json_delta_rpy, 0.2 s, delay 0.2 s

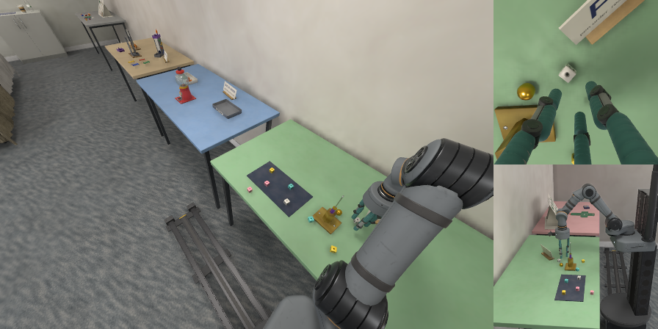R 529 107 50, -1 0 -100, 49 -87 -1, 39. Base. Camera 0 221 732, 51 45 -74, 66 -75 0

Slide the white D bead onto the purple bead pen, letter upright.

{"arm": {"position": {"x": 6.7, "y": 1.2, "z": -0.7}, "rotation": {"roll": 0.3, "pitch": -0.3, "yaw": -4.7}}}
